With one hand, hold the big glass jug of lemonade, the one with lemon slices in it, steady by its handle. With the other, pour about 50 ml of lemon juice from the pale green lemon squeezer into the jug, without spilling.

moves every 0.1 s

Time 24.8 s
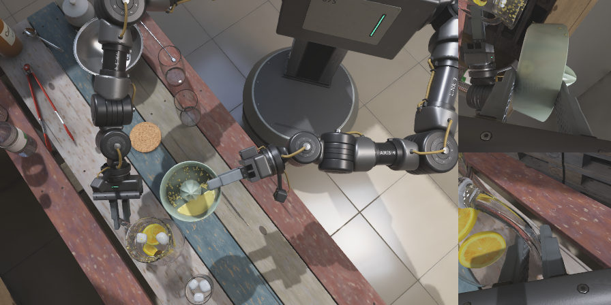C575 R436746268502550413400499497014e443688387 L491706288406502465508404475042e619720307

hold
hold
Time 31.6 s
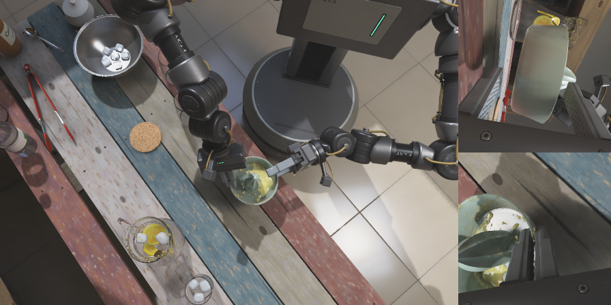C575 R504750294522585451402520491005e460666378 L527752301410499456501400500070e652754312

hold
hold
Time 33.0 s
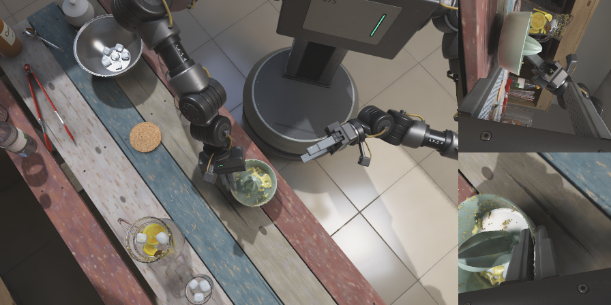C575 R504758294522585451402520491005e459671375 L554749314410499456501400500070e675757318

R501513501
R500508500
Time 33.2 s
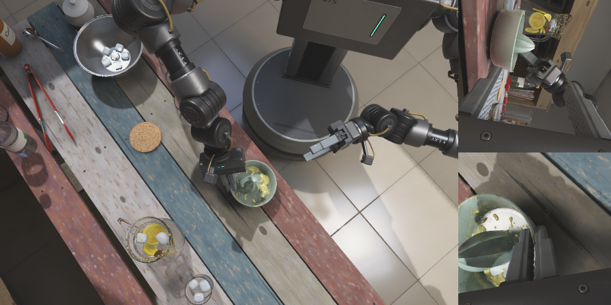C575 R504761295522585451402520491005e459672374 L555748314410499456501400500070e676757318

R500506500
L500500500
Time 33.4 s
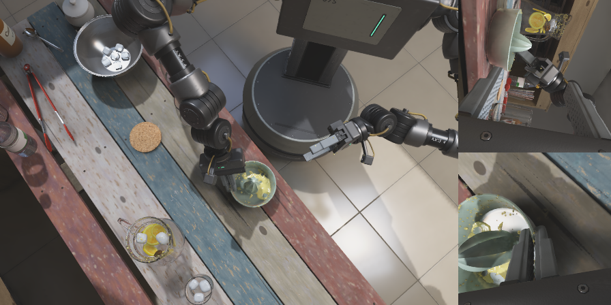C575 R504763294522585451402520491005e459673374 L555748314410499456501400500070e676757318

hold
hold
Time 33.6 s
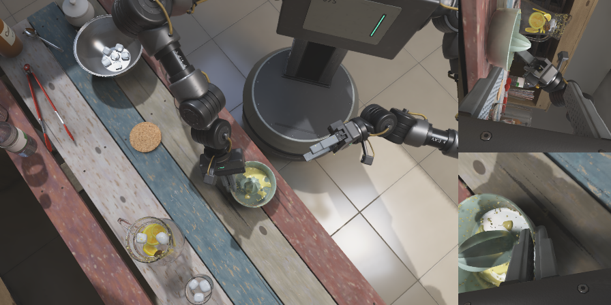C575 R504763294522584451403521491005e459673374 L555748314410499456501400500070e676757318

hold
hold
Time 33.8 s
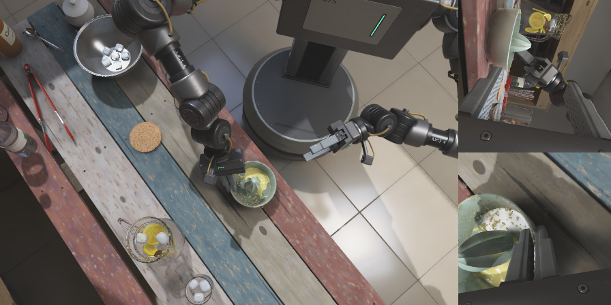C575 R504763294522585451403521491005e459673374 L555749314410499456501400500070e676757318

R500499501500500500528
hold
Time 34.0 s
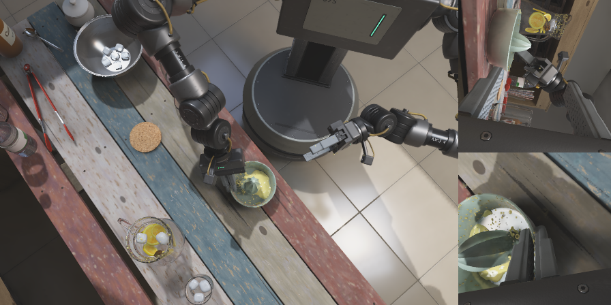C575 R504763295522585451403520491005e459673374 L555749314410499456501400500070e676757318

hold
hold
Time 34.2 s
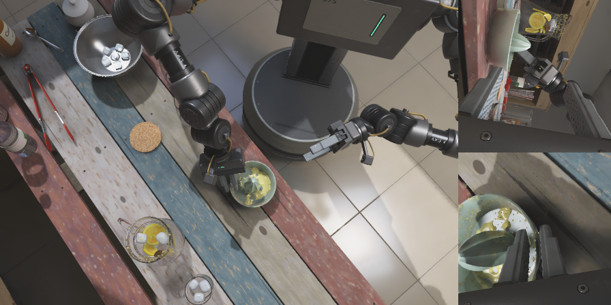C575 R504763295522585451402520491021e459673374 L555749314410499456501400500070e676757318

R500500500
hold
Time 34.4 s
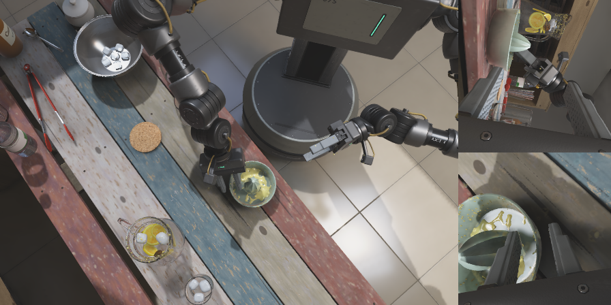C575 R504763295522585451403520491033e459673374 L555748314410499456501400500070e676757318

hold
hold
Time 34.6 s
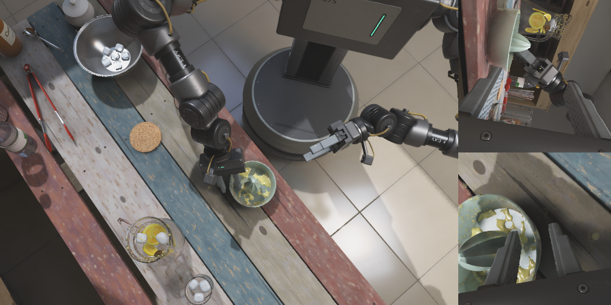C575 R504763295522585451403521491033e459673374 L555749314410499456501400500070e676757318

hold
R499494504
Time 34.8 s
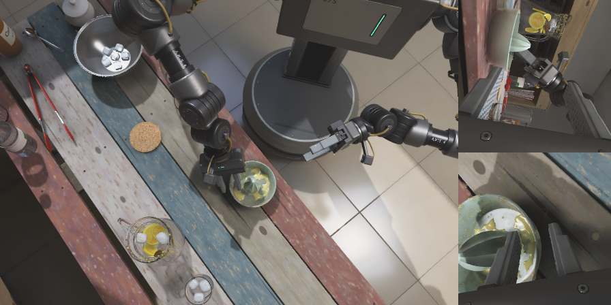C575 R504763295522585451403521491033e459673374 L555748314410499456501400500070e676757318

R497486508
R494474515
